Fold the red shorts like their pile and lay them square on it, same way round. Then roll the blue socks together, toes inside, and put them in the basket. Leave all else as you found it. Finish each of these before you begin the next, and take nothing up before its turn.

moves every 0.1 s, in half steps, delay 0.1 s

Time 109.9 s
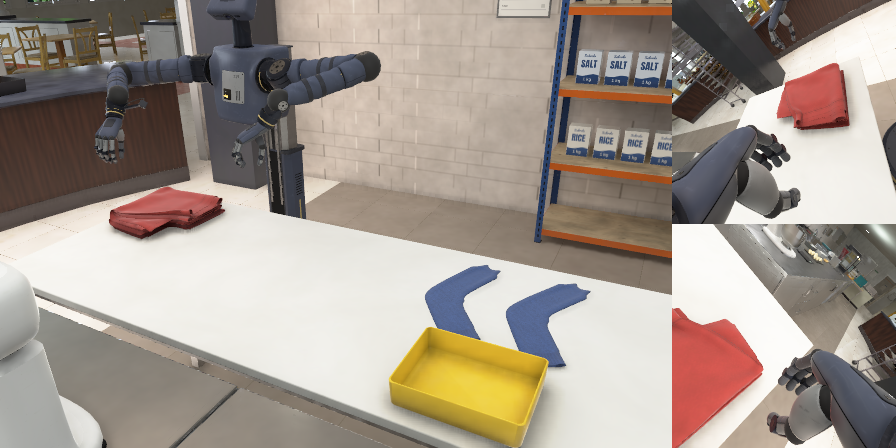C524 R306643725500600500489500401038t515520624i521573625m504573625r488573621l472576609e281587824 L432638691500600500599500510036t514479625i521427626m504427625r487426621l473425609e525571725

L502500500500498500500 B500500567
B500500570
L500500502 B500500574
B500500577
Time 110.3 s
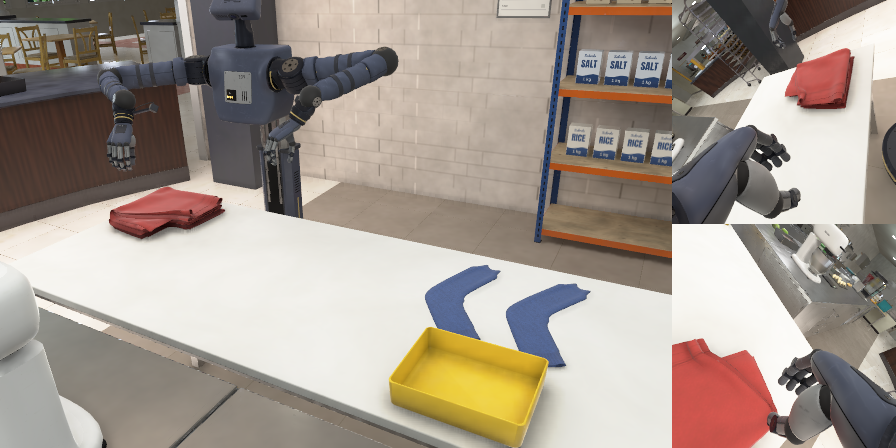C524 R327643703500600500510500400038t515520624i521573625m504573625r488573621l472576609e281587795 L457638697500600500595500532036t514479625i521427626m504427625r487426621l473425609e541571750

B500500579
B500500581
B500500583
R502498500 B500500585
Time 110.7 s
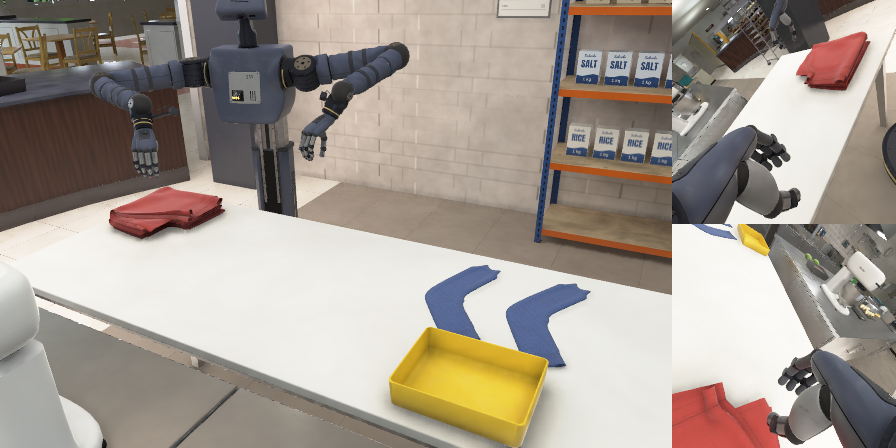C524 R356643684500600500534500406038t515520624i521573625m504573625r488573622l472576609e289587762 L483638709500600500584500554036t514479625i521427626m504427625r487426621l473425609e552571781

B500500586
B500500586
B500500587
L500498502 B500500587
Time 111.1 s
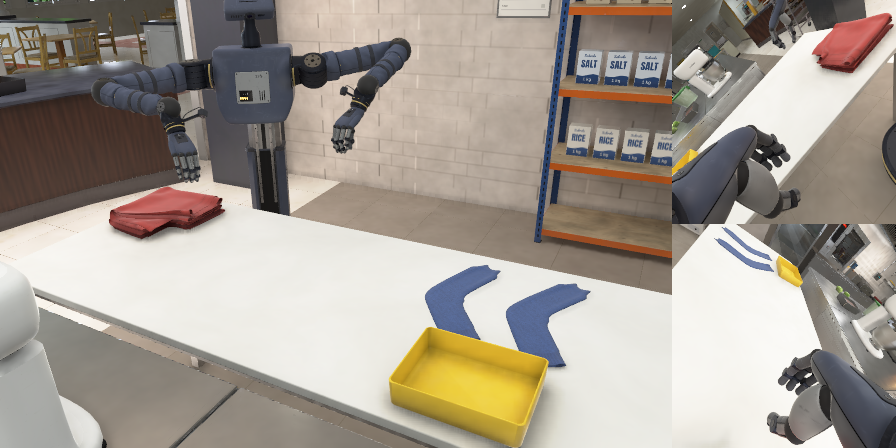C524 R391642672500600500557500418038t515520624i521573625m504573625r488573622l472576609e306587730 L507638730500600500567500574036t514479625i521427626m504427625r487426621l473425609e555571817

B500500586
B500500585
B500500584
R498500500 B500500583
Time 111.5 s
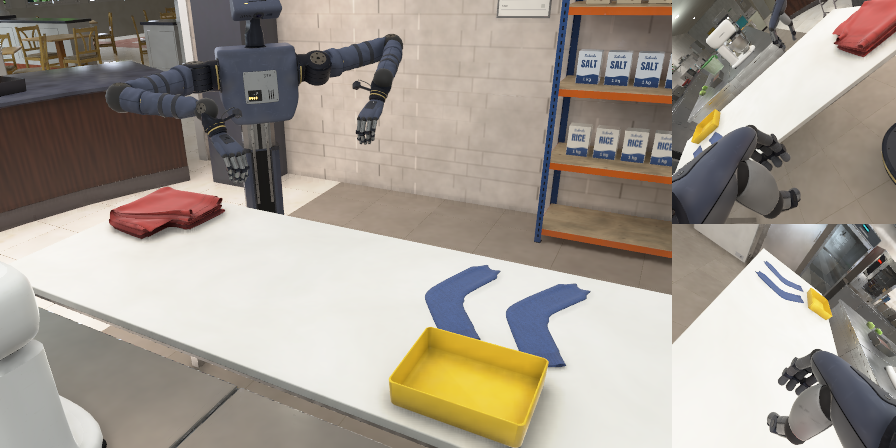C524 R427642670500600500576500435038t515520624i521573625m504573625r488573622l472576609e330587704 L525638755500600500546500589036t514479625i521427626m504427625r487426621l473425609e549570852

B500500580
B500500578
B500500575
B500500572
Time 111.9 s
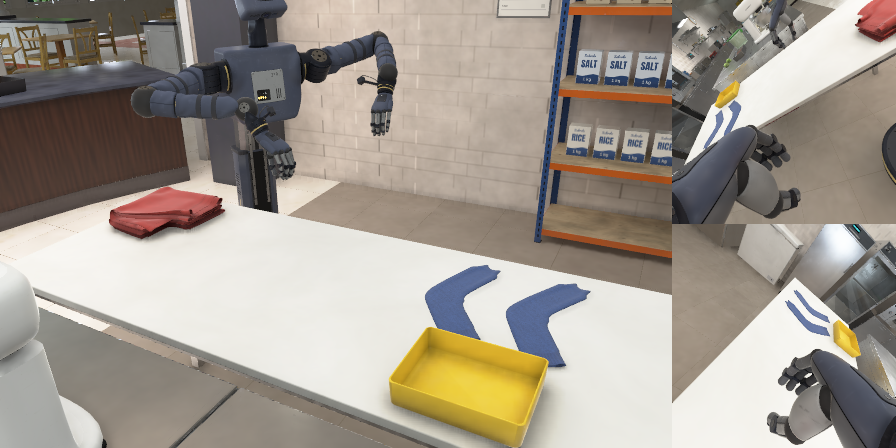C524 R460642675500600500589500455038t515520624i521573625m504573625r488573622l472576609e357587686 L535638782500600500524500597036t514479625i521427626m504427625r487426621l473425609e536570881

B500500569
B500500565
L500500498 B500500561
B500500557
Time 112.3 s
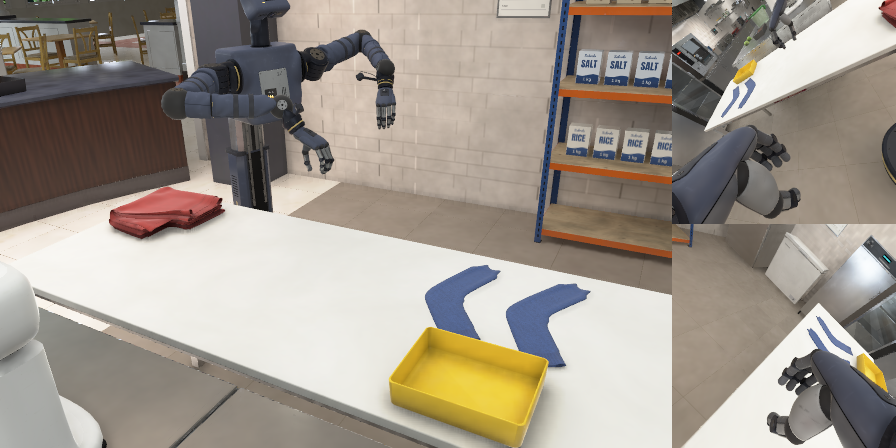C524 R488642688500600500597500475038t515520624i521573625m504573625r488573622l472576609e383587677 L539638808500600500503500600036t514479625i521427626m504427625r487426621l473425609e520571903

B500500553
B500500548
R498500498 B500500542
B500500537
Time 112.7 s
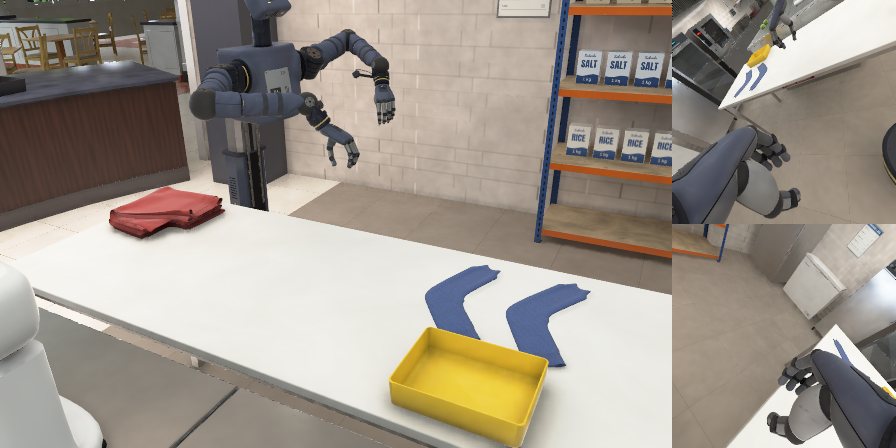C524 R503642697500600500599500488038t515520624i521573625m504573625r488573622l472576609e403587673 L538638823500600500490500599036t514479625i521427626m504427625r487426621l473425609e505571917

B500500533
B500500528
L500500498 B500500522
R498500500 B500500515
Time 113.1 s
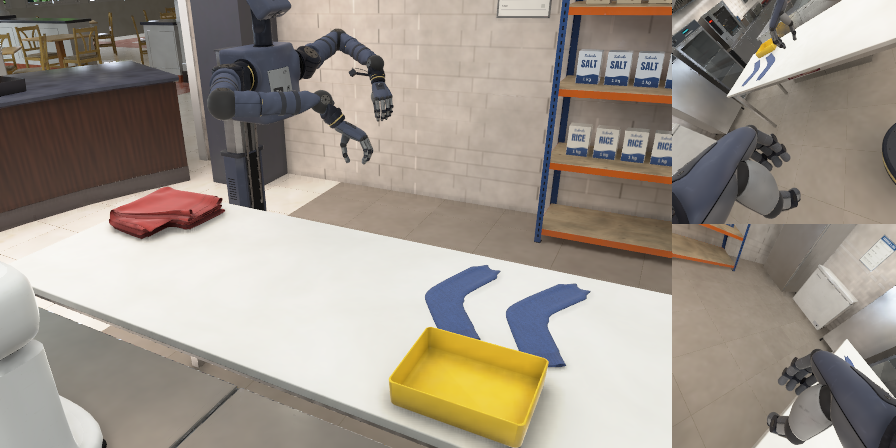C524 R512642705500600500600500496038t515520624i521573625m504573625r488573622l472576609e415587672 L537638833500600500481500598036t514479625i521427626m504427625r487426621l473425609e496571924

R498500498 L500500498500502500500 B500500510
R498500498500502500500
B502500501
B506500500
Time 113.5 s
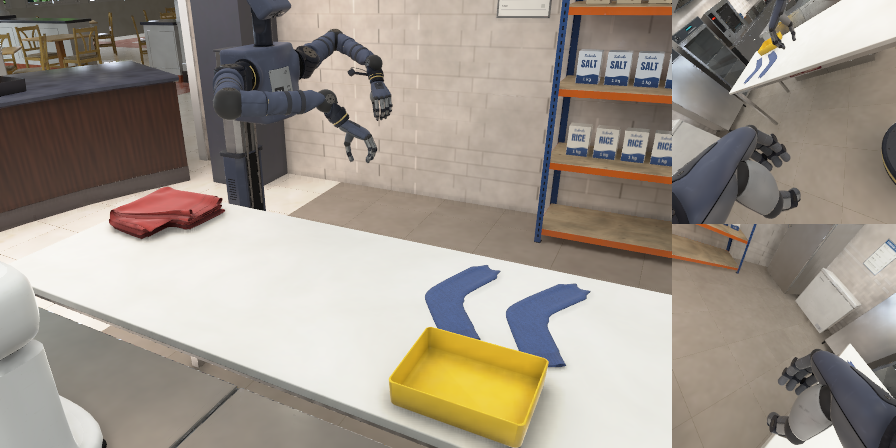C524 R514642707500600500600500497038t515520624i521573625m504573625r488573622l472576609e418587672 L536638835500600500480500598036t514479625i521427626m504427625r487426621l473425609e494571925

B510500500
B515500500
B520500499
B525500500
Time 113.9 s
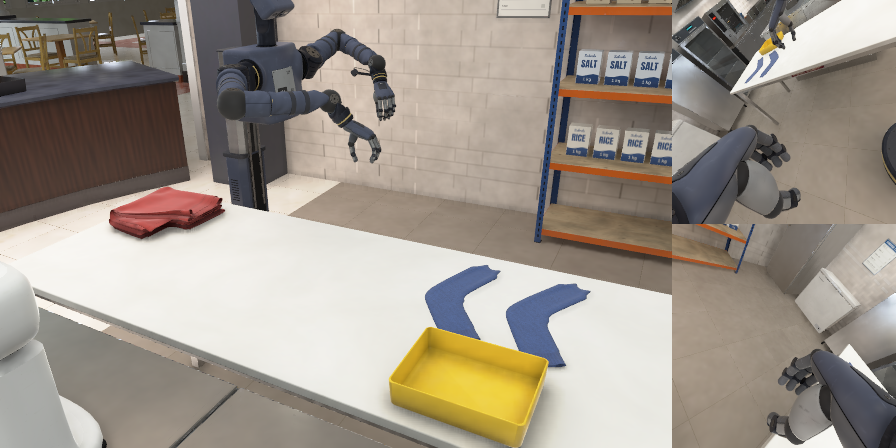C524 R519642704500600500600500497038t515520624i521573625m504573625r488573622l472576609e423587669 L542638832500600499480501598036t514479625i521427626m504427625r487426621l473425609e500571922

B530500500
B535500500
B539500500
B542500500
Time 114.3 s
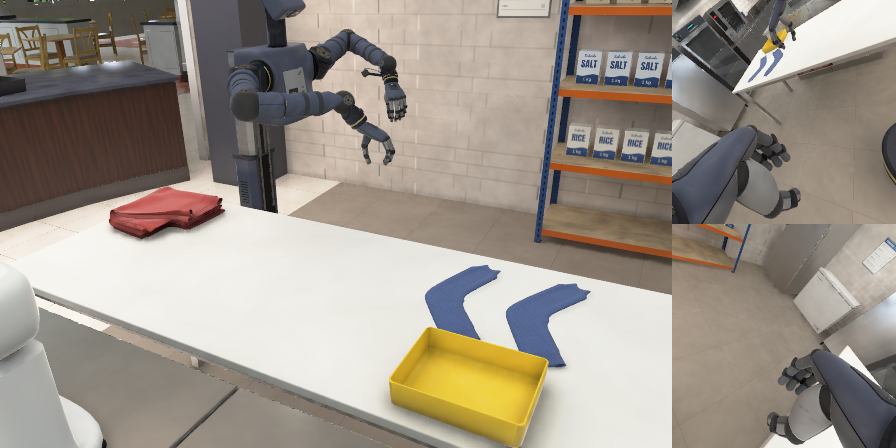C524 R532642696500600500600500497038t515520624i521573625m504573625r488573622l472576609e435587661 L554638824500600500480501598036t514479625i521427626m504427625r487426621l473425609e512571914

B546500500
B550500500
B554500500
B557500500
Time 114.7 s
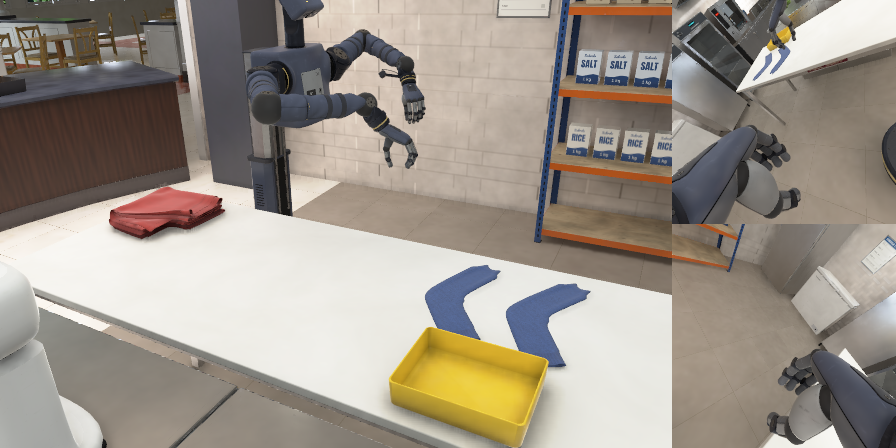C524 R550642685500600500600500497038t515520624i521573625m504573625r488573622l472576609e454587650 L572638813500600500480501598036t514479625i521427626m504427625r487426621l473425609e530571903

B560500500
B563500500
B566500500
B568500501
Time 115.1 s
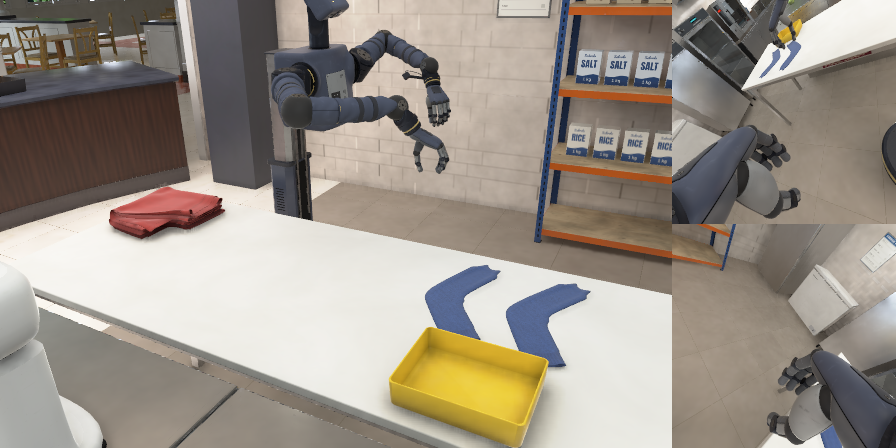C524 R577642669500600500600500497038t515520624i521573625m504573625r488573621l472576609e477587636 L599638797500600500480501598036t514479625i521427626m504427625r487426621l473425609e553571889

B570500501
B571500500
B573500500
B574500500
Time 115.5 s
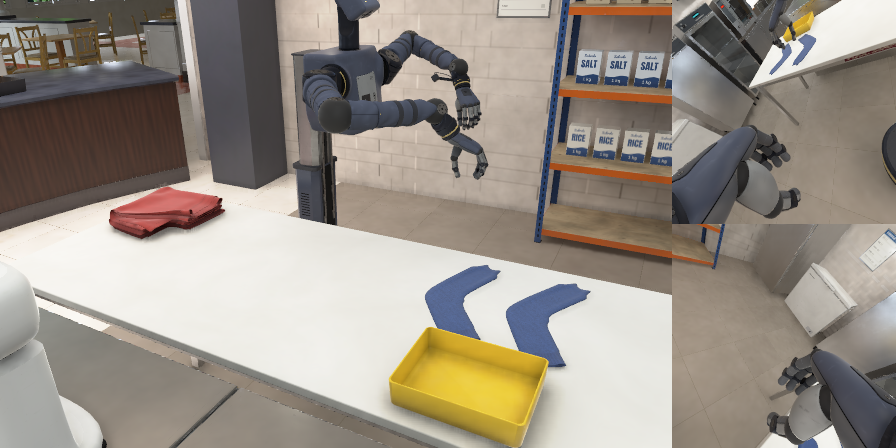C524 R600642655500600500600500497038t515520624i521573625m504573625r488573621l472576609e504587620 L622638783500600500480500598036t514479625i521427626m504427625r487426621l473425609e580571873

B575500500
B575500500
B575500501
B575500501
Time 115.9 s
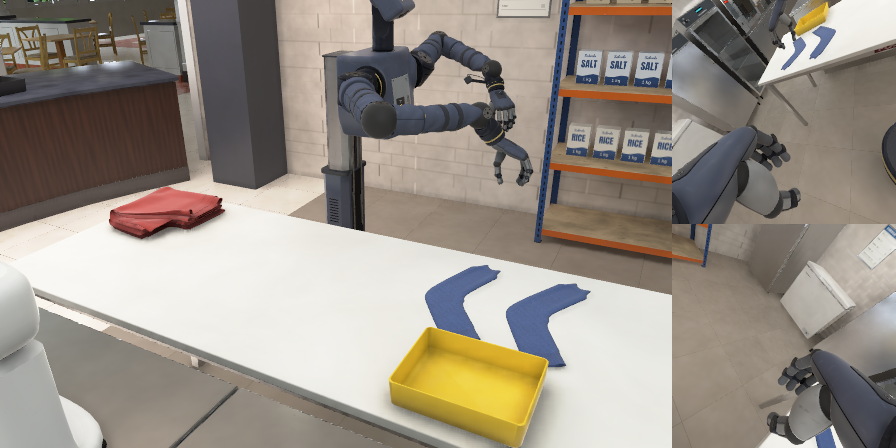C524 R628642638500600500600500497038t515520624i521573625m504573625r488573622l472576609e531587603 L650638766500600500480500598036t514479625i521427626m504427625r487426621l473425609e608571856

B575500500
B574500500
B573500500
B572500500
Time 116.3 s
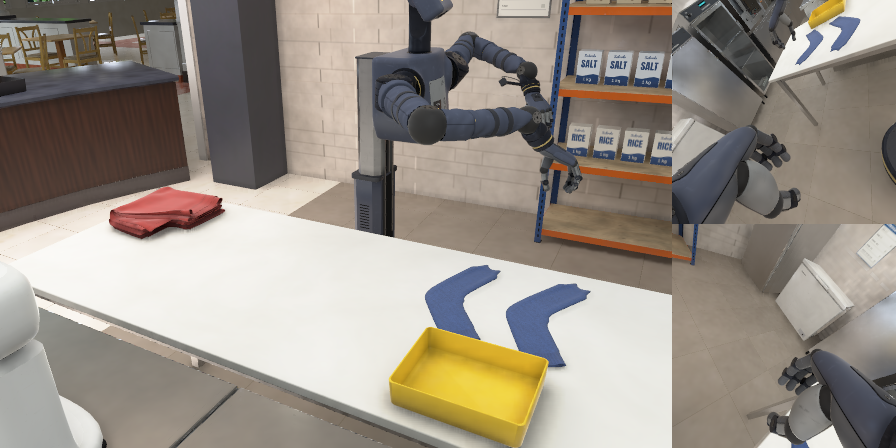C524 R656642621500600500600500498038t515520624i521573625m504573625r488573621l472576609e559587586 L678638750500600500480500598036t514479625i521427626m504427625r487426621l473425609e635571840

B570500500
B567500501
B565500501
B563500500
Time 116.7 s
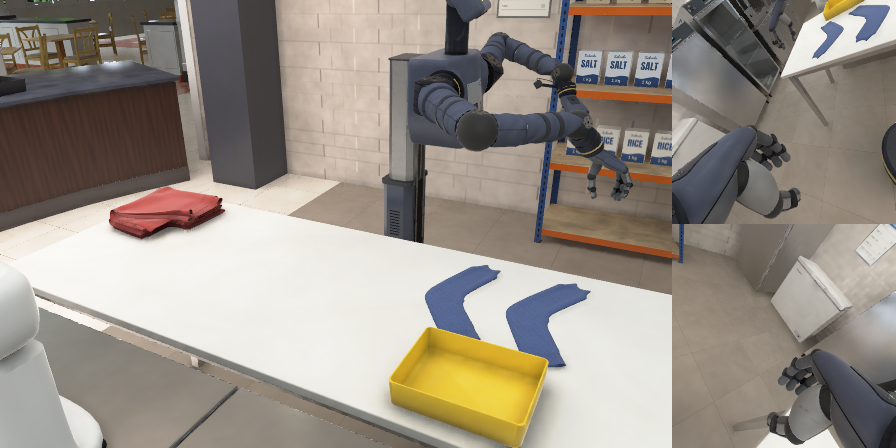C524 R681643606500600500600500498038t515520624i521573625m504573625r488573622l472576609e585587571 L703638734500600500480500598036t514479625i521427626m504427625r487426621l473425609e660571824

B560500500
B557500500
B553500500
B550500500
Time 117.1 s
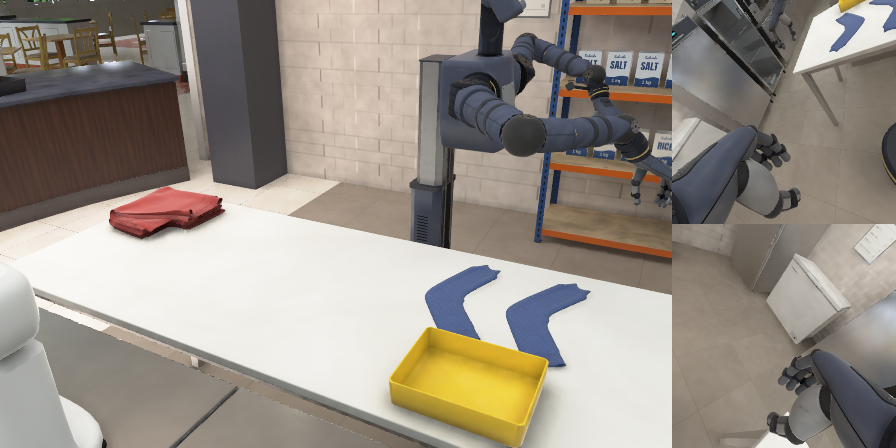C524 R705643592500600500600500498038t515520624i521573625m504573625r488573622l472576609e606587558 L727638720500600500480500598036t514479625i521427626m504427625r487426621l473425609e682571811

B546500500
B542500500
B538500500
B534500500
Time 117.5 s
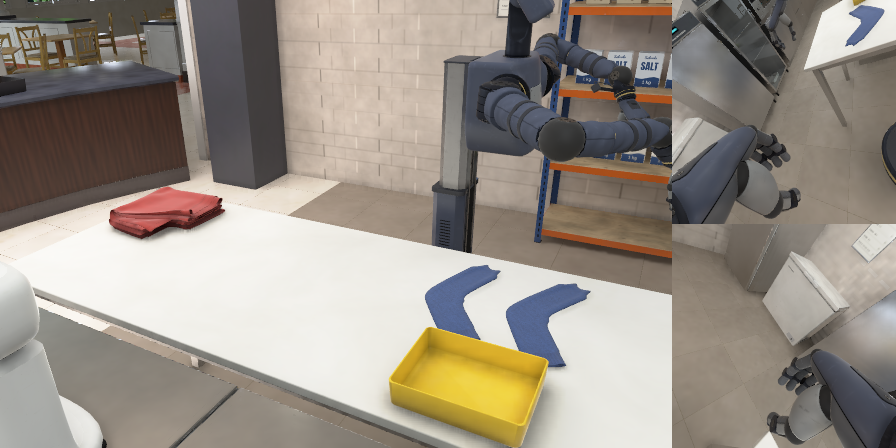C524 R719643583500600500600500498038t515520624i521573625m504573625r488573622l472576609e622587548 L740638712500600500480500598036t514479625i521427626m504427625r487426621l473425609e698571802

B529500500
B524500500
B520500500
B515500500
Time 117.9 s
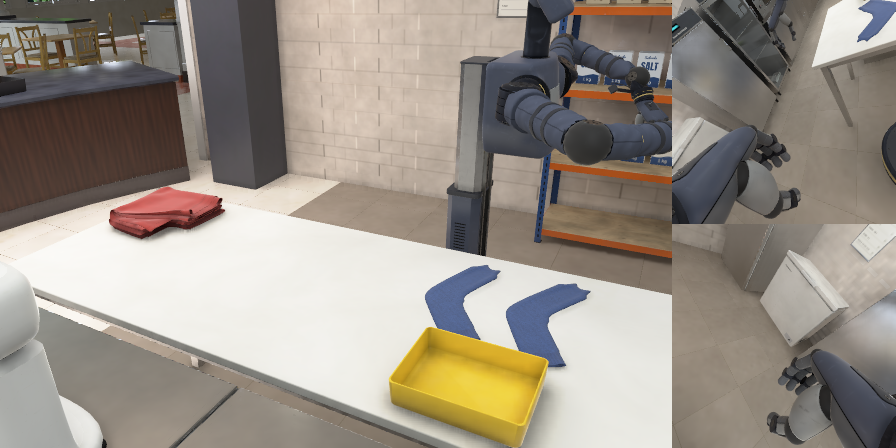C524 R728643578500600500600500498038t515520624i521573625m504573625r488573622l472576609e631587543 L750638706500600500480500598036t514479625i521427626m504427625r487426621l473425609e707571796

B510500500
B506500500
B502500498
R498498500 B500500493
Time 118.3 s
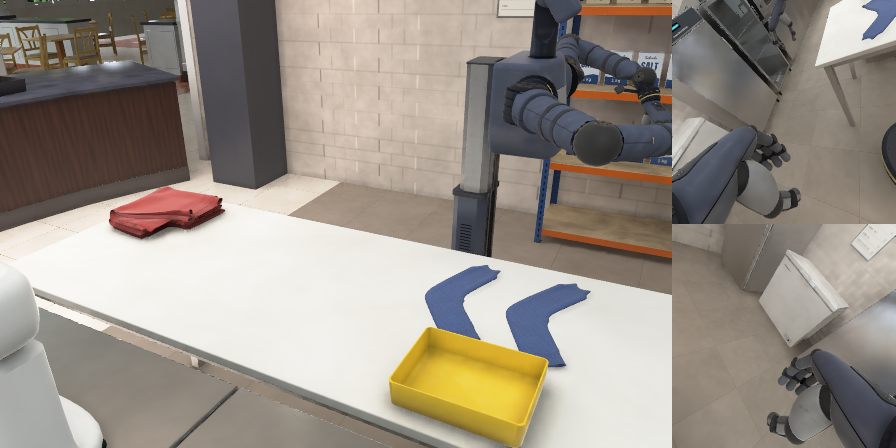C524 R731643576500600500600500498038t515520624i521573625m504573625r488573621l472576609e634587541 L752638704500600500480500598036t514479625i521427626m504427625r487426621l473425609e710571794

B499500483
B500500473
R498502496 L500500496 B500500465
B500500458
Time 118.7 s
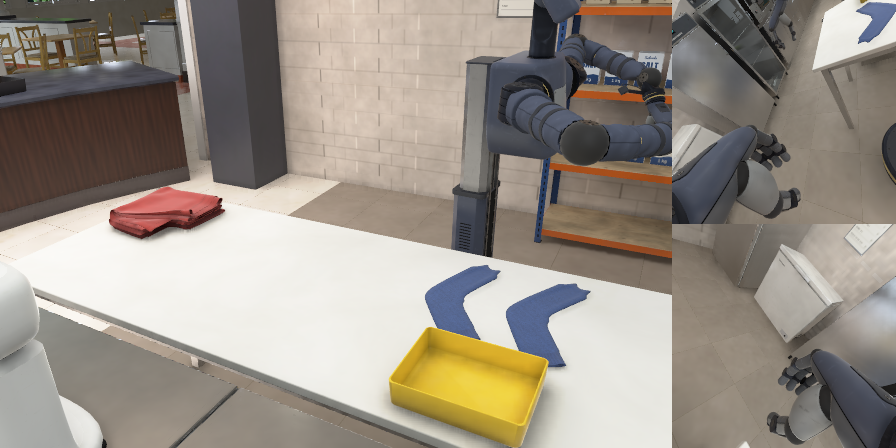C524 R723642570500600500600500490038t515520624i521573625m504573625r488573622l472576609e624587542 L754638696500600499487501599036t514479625i521427626m504427625r487426621l473425609e718571789

B500500450
R498498500 L498498500 B500500443
B500500437
L500500498 B500500431
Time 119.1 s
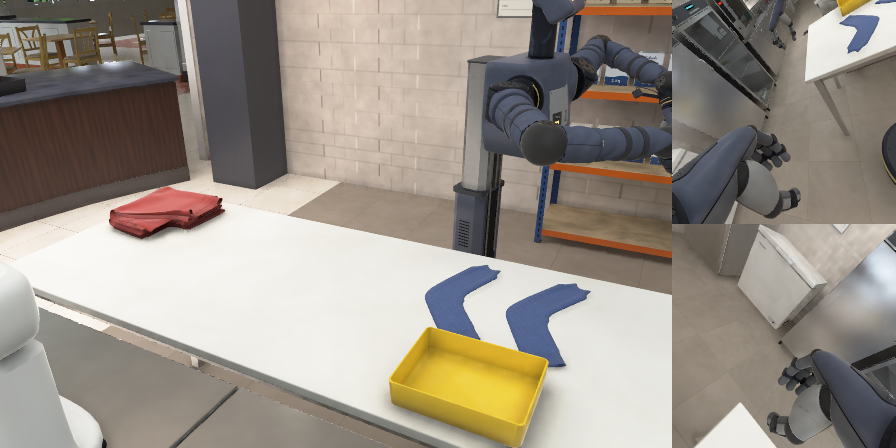C524 R703642556500600500597500474038t515520624i521573625m504573625r488573622l472576609e601587545 L754638676500600500504500600036t514479625i521427626m504427625r487426621l473425609e735571773

B500500427
R498500498 B500500423
B500500420
L498498500 B500500418
